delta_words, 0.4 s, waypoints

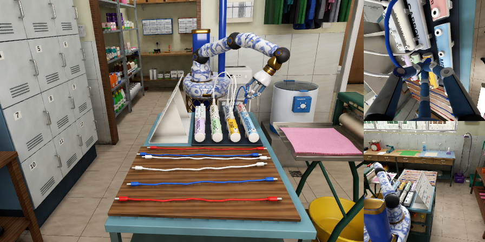R 332 371 1248, -57 82 10, 51 44 -74, 0, tips 0 -9 148, 5 3 146, -7 6 148. Base. Camera 1345, -1 37 93, 100 4 0

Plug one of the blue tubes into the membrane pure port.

R left 4 down 30 near 8 tipaway 2 ccw 1t500509495i493496496m510492494 B500500500
